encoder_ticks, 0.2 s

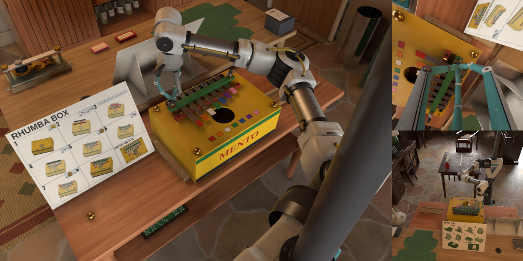R joints 96 40 -79 88 90 -102 55, 667 -241 988, 2 0 -100, 99 -14 2, 0, tips 0 -4 198, 5 5 199, -5 5 199. Torso joints 299. Base. Camera -12 245 1759, 49 -44 -76, -66 -75 0
3139,2507,1151,3044,3069,891,2676,0,0,-4,198,5,5,199,-5,5,199,299,0,0,2048

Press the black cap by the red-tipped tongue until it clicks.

3146,2504,1143,3037,3080,887,2674,0,0,3,197,-5,-3,196,5,-3,196,298,0,0,2048
